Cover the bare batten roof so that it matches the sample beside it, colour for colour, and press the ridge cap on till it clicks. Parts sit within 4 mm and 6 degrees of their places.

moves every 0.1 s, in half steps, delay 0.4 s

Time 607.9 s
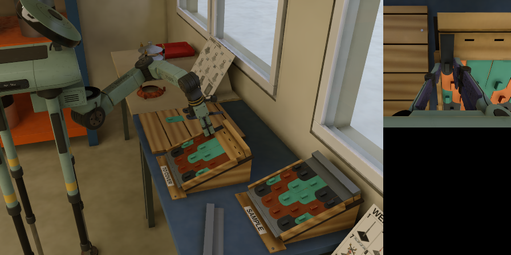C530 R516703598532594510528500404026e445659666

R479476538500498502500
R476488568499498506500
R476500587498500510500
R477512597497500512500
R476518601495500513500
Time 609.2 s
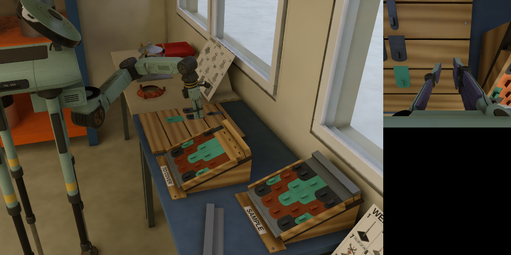C530 R504705641515599504528500404026e420669686

R484534585498500510500
R487532573501500506500
R488530561501500504500
R491530547
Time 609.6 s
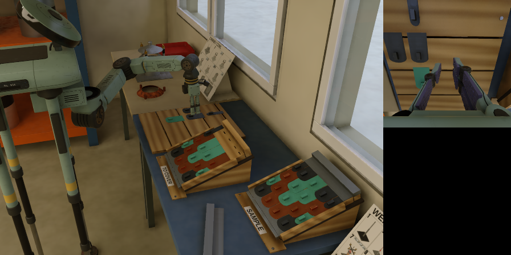C530 R501711660506600501529500404026e413669688

R496526528
R499522512
R501516504
hold
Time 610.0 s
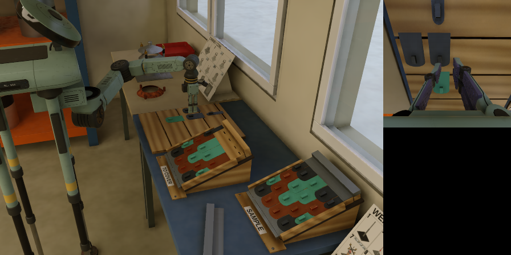C530 R497719678500600500529500404026e409673691

hold
hold
hold
R500506500
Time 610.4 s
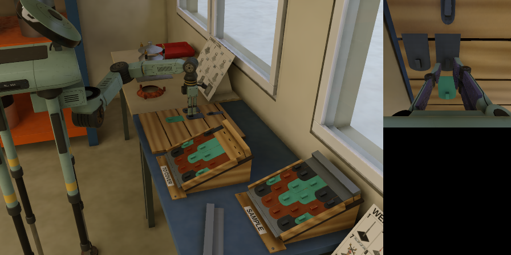C530 R497723681500600500529500404026e408675691

R500514498
R500518498
R500518500
R500516500
R500512500
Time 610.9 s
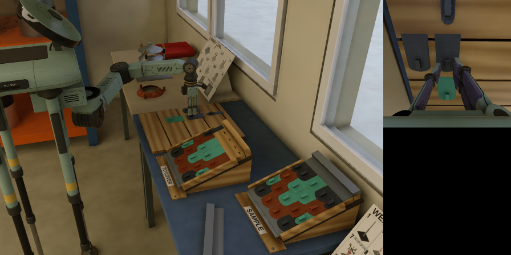C530 R497724681500600500529500404026e408676691

hold
hold
hold
R500500500500500500474
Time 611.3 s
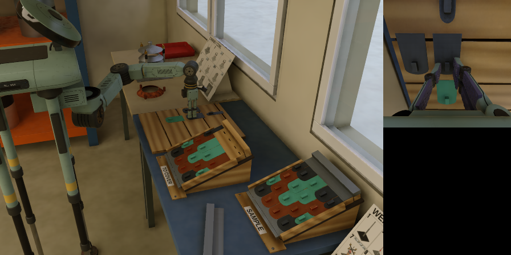C530 R497727681500600500529500404026e408677691

hold
hold
hold
hold
hold
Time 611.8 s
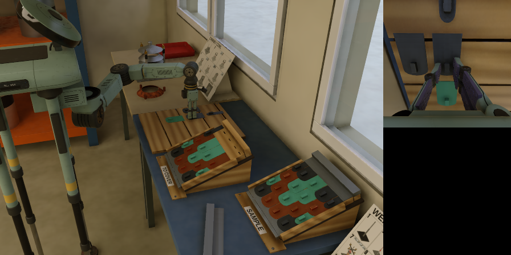C530 R497728681500600500529500404022e408678691

R500492500
R500478500
R499460494
R503444480
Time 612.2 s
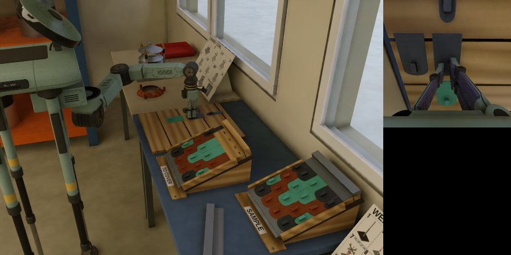C530 R497728681500600500529500404011e408678691

R508436457
R512442429501500496500
R516450405502502492500
R517458399502500490500
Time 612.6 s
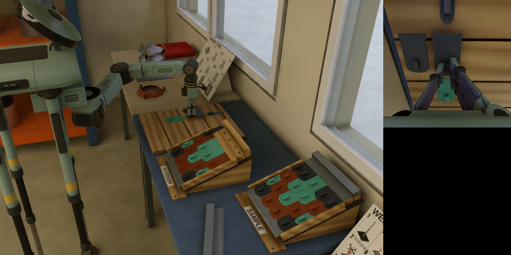C530 R497722680500600500529500404011e409673691

R518460397503500488500
R518464397503500486500e533480483
R520468396503500486500
R520470398503500488500
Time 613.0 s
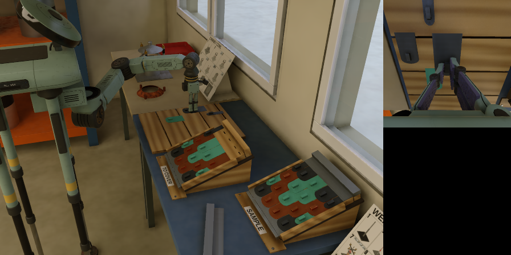C530 R500710663504600502528501404011e414666688

R520472396503500488500
R520474396503502486500
R520476396503502486500
R523478394501500486500
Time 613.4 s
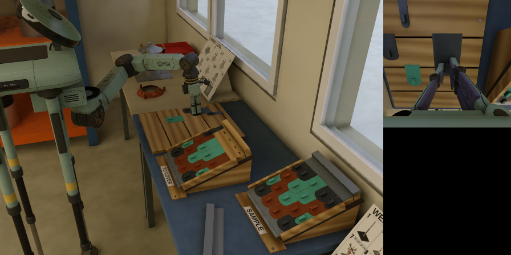C530 R503703643513599505529501404011e419662684

R524482397501500486500e556482454
R522486396503500488500e569506450
R523492403502500490500e570510446
R523502417502500492500e553498449
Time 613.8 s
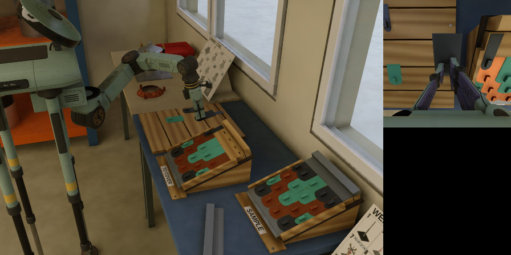C530 R508696617523597508528501404011e432654674

R521510435e541496456
R519520453
R517524471
R513524489
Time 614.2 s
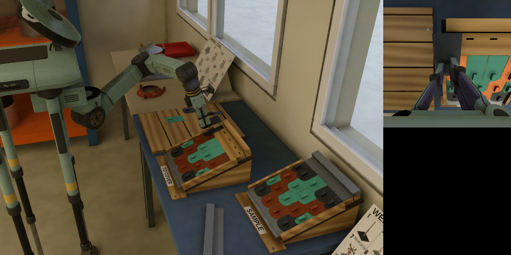C530 R512694598530595509529500404011e443654665

R506516499
R501506502
hold
hold
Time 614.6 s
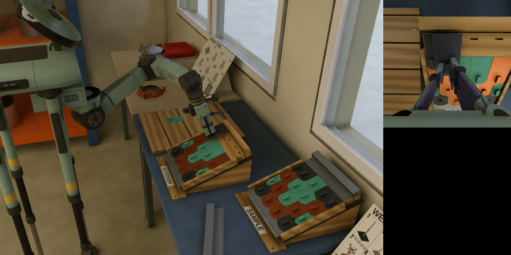C530 R517698586532594510529500404011e451654657

hold
hold
R502504500500500498500
R504508501
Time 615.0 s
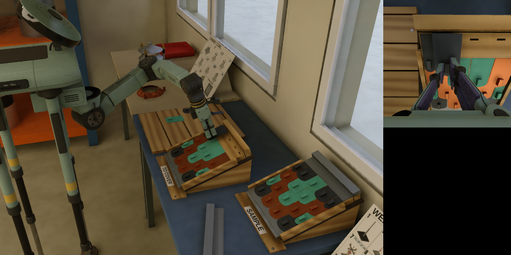C530 R517700587532594509528500404011e451655657

R504512501502500499500
R504514501
R504512501
R504510501
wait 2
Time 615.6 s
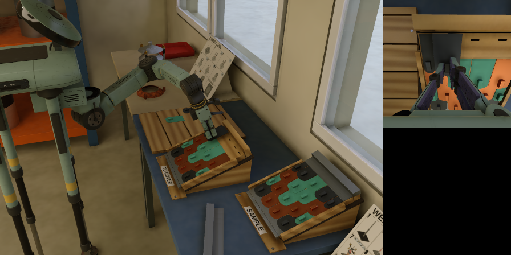C530 R518702587533594510528501404011e452656657

hold
R500500500500500500515
hold
hold
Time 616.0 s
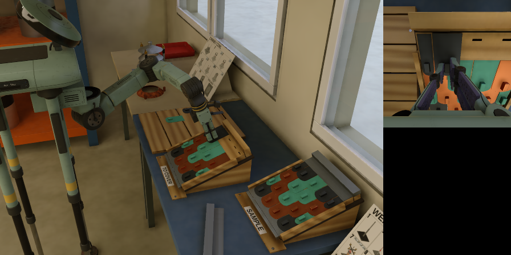C530 R519704587533594510528501404011e452657657

hold
hold
hold
R498492500
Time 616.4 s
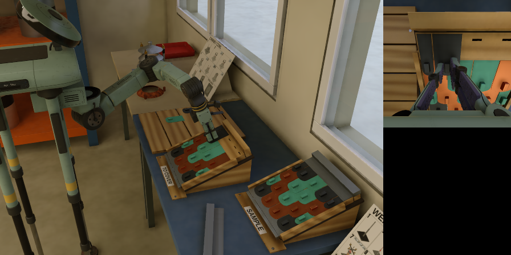C530 R519704587533594510528501404022e452657657

R492480498
R483474512
R469478534
R458486558497500503500
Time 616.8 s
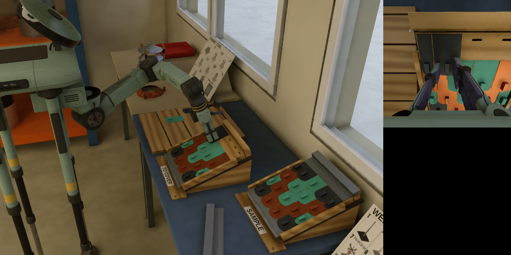C530 R519703587533594510528501404026e452656657

R449496578496500507500
R447508588497500512500
R448514593497500514500e434530565
R447518594497500514500e433536560
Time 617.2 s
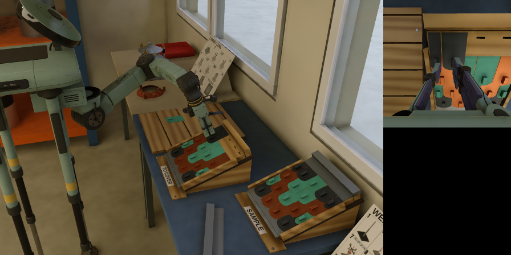C530 R514699592533594510528500404026e448655660

R448520593497500514500
R450522593497500514500
R450522593496500516500
R450524591496500516500
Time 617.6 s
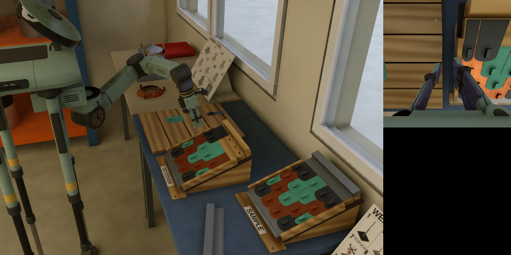C530 R503700611526596507528500404026e434658675

R450526593497500514500e416504528
R452528590497500512500e417500522
R452526590497500514500e428512518
R453530588497500514500e433518515
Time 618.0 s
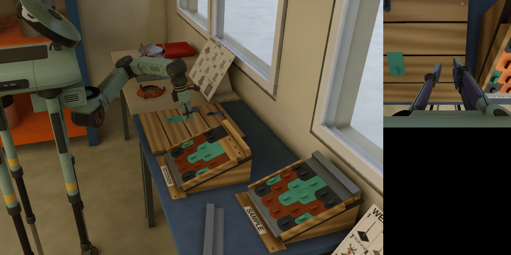C530 R490705634515599504528500404026e414667688

R456530584497500512500e433496507
R459530581498498510500e440492502
R463528571498498508500
R471528555
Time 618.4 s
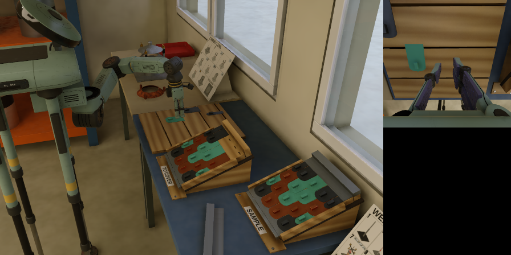C530 R480712653506600501528500404026e397669692

R478526542
R485524527
R495522513
R499516506
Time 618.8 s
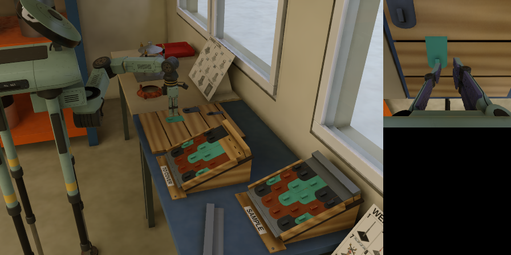C530 R472718669501600499528499404026e386670693

hold
R500502500
hold
hold
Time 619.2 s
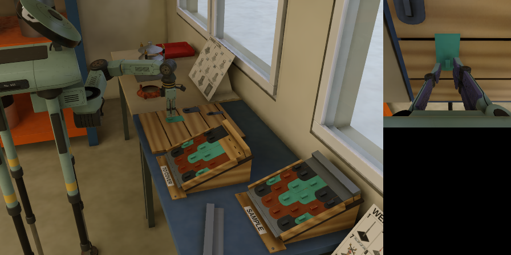C530 R470723673500600500528500404026e383673693

R500506498
R502514499500500502500
R502518499
R500518498
R498516500
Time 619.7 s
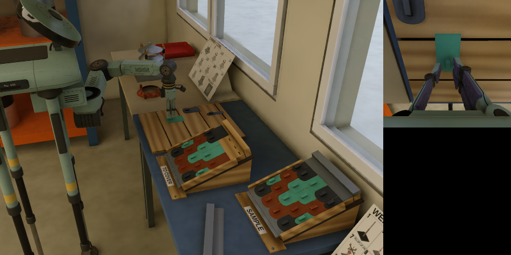C530 R470723673500600500529500404026e383673694

R500510502
R500504500
hold
hold
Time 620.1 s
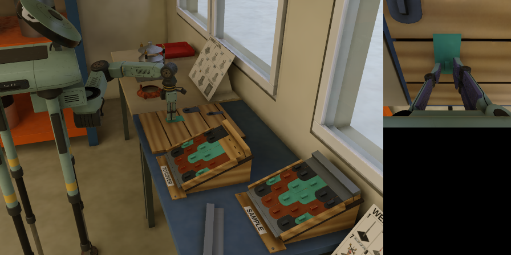C530 R471726672500600500528500404026e383675694

hold
R500500500500500500474
hold
hold
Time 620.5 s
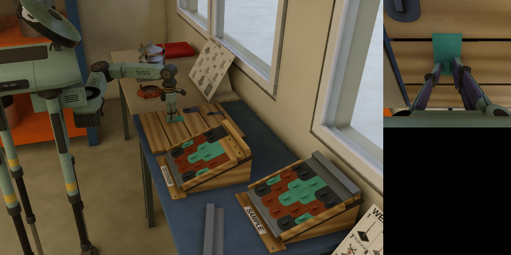C530 R471728672500600500529500404026e383675694

hold
hold
hold
R500494500
R500480500
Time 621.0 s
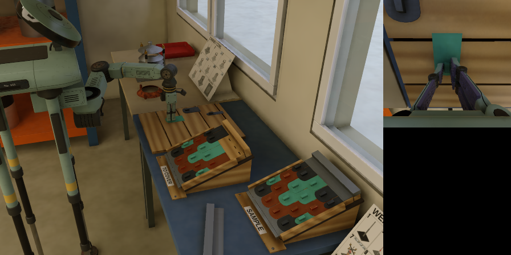C530 R471728672500600500529500404012e383675694

R501462496
R505444489
R516440469500500498500
R528444443
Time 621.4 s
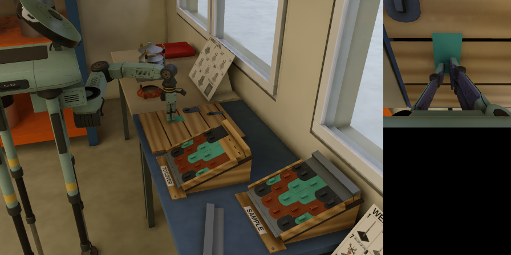C530 R471727672500600500529500404011e383674694

R539452423503500497500
R542460415504500493500
R543466411502502490500
R544470410500500490500
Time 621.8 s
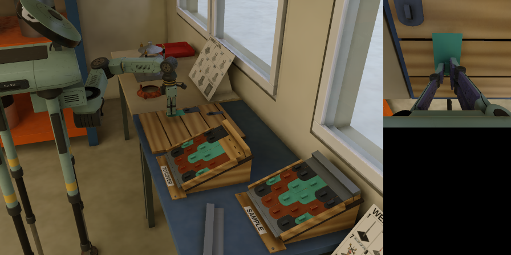C530 R473715667501600500529500404011e388667692

R544472408501500488500
R544476410503500488500e565476476
R544478410503500488500
R546478410503500488500e571478467
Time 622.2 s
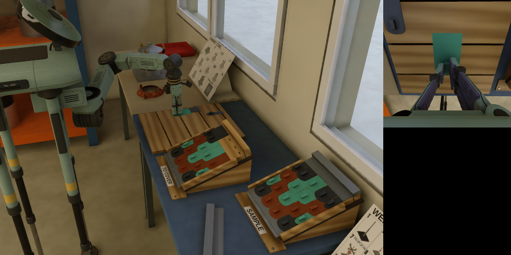C530 R480708651505600502528501404011e398661690

R546478408503500488500e583500468
R546482408503500488500e583502462
R547484406503500488500e579492453
R546484408503500488500e584502448
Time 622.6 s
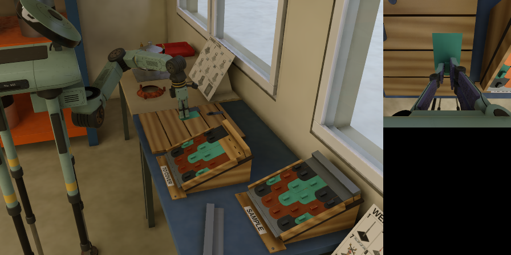C530 R490702631513599504529501404011e412655684

R547486406503502488500e581504445
R548490410503502488500e568490438
R548490410503500488500e561482432
R547492412502500490500e560488430
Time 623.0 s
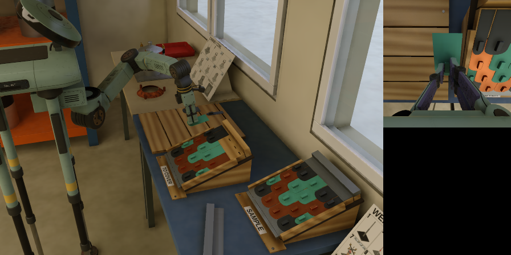C530 R501697608522597507529501404011e435654672

R543498422502500492500e562514436
R539502429e557524441
R536508443501500496500e543516448
R530516460e525506465
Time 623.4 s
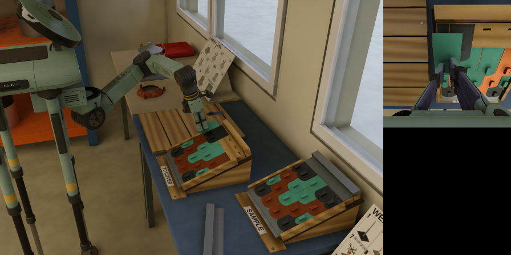C530 R510695591528595509529501404011e446652661

R520520478e514508483
R512520493
R506514499
hold
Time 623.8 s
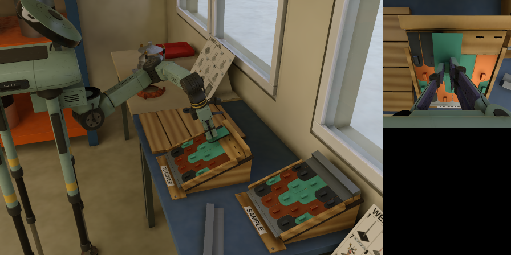C530 R519696574532594511529501404011e459655645

hold
R500500502
hold
hold
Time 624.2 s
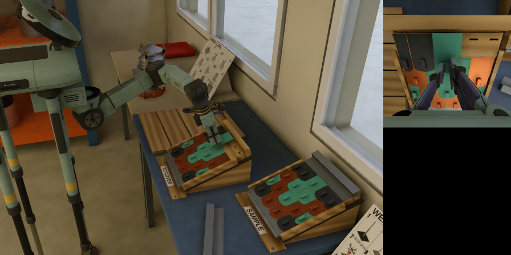C530 R522700572532594510529501404011e460656644

hold
R502504500498500500500
R504508501
R506512501
R504514501
R504514501
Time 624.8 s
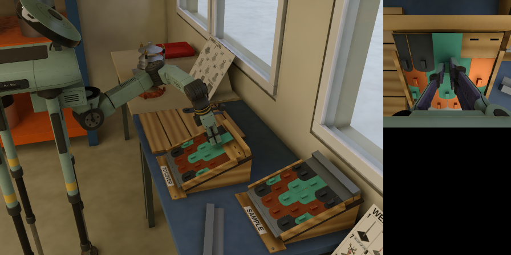C530 R522700572532594510529501404011e460656645

R504510501
R502504500
hold
R500500500
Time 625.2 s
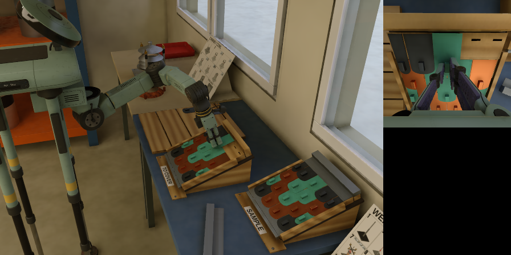C530 R523703572532594510529500404011e460658645

hold
R500500500500500500515
hold
hold
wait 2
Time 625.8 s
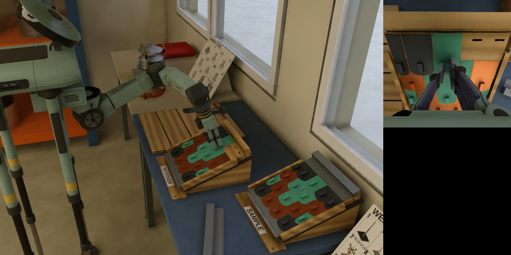C530 R523704572532594510529500404011e461658645

hold
R500498500
R496488499
R489474502
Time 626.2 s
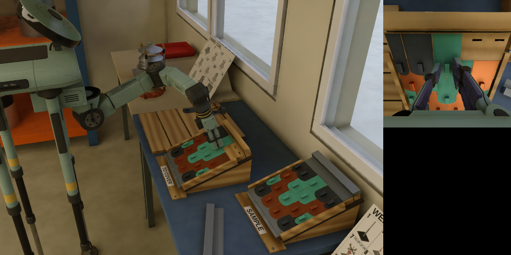C530 R523704572532594510529500404026e461658645

R481464520500500502500
R474464543
R470474569499500504500
R469488587499500506500
R471500598498500508500
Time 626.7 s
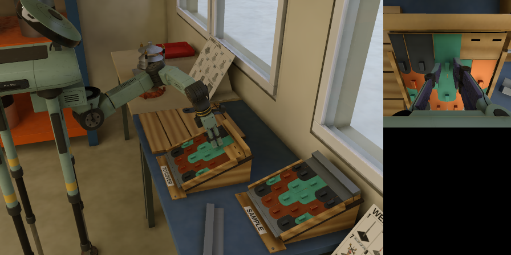C530 R522700573532594509529500404026e459656647

R472506604498500510500e446524572
R474508601498500510500
R474512601498500510500
R475514599498500510500
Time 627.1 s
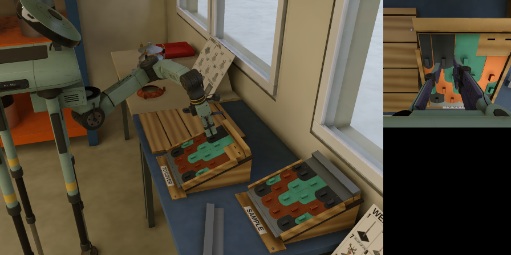C530 R516695586530595509528500404026e452655657

R476516601498500510500
R478518602498500510500
R477520599498500510500e440512537
R477520599498500510500e437498531
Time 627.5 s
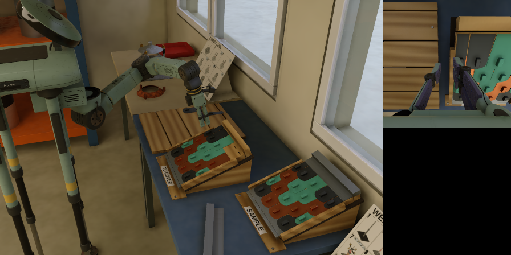C530 R510697611523597506528499404026e436662675

R477520599498500510500e443502526
R478522602500500510500e453518524
R478524602498500510500e456522523
R479526600498500510500e457514519
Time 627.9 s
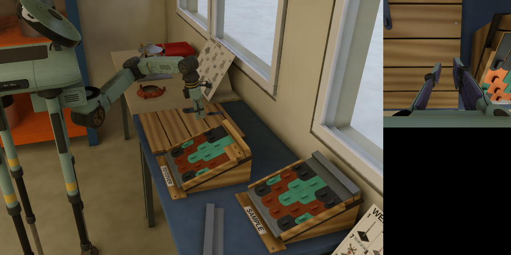C530 R505701631517598504528499404026e426665682

R479526600500500508500e458492511
R479526598500500508500e461488507
R479528598498500508500
R480530594498500508500
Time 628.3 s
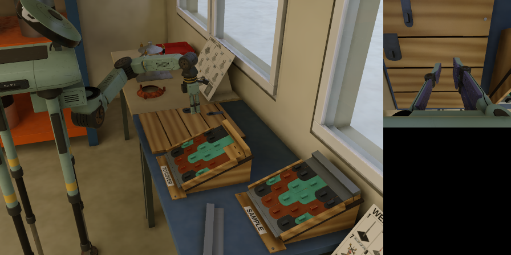C530 R501705653510599502528499404026e415668687

R481530592498500508500
R483528582
R486526569501500502500
R489526555
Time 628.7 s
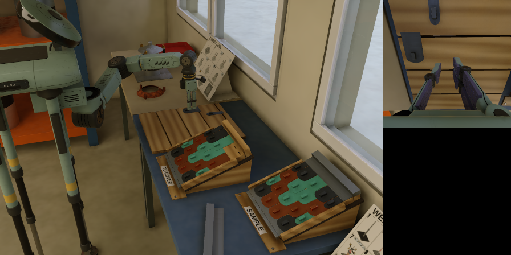C530 R496712677503600500528499404026e406669690

R492524541
R495522523
R498520510
hold
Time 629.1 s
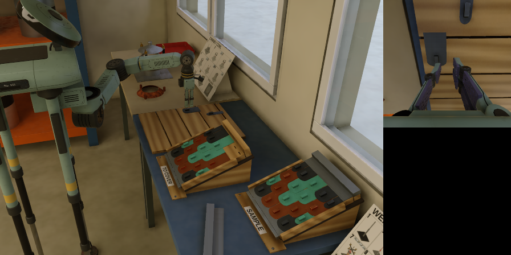C530 R493718694500600499527500404026e403672692

hold
hold
R502506499500498500500
R502514499
